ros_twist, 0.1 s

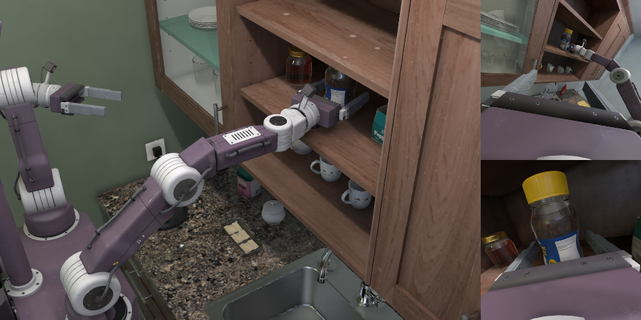R 787 -120 760, 96 28 0, 28 -96 0, 110. L 299 267 699, 75 -66 -7, -64 -75 16, 110. Camera -75 -1086 1446, 41 71 -57, 86 -52 -3

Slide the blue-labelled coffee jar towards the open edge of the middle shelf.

right_twist: {linear: {x: 0.000, y: 0.000, z: 0.000}, angular: {x: 0.00, y: 0.00, z: 0.00}}
right_gripper: {position: 0.110}
left_twist: {linear: {x: -0.004, y: 0.000, z: 0.001}, angular: {x: 0.00, y: 0.00, z: 0.00}}
left_gripper: {position: 0.110}
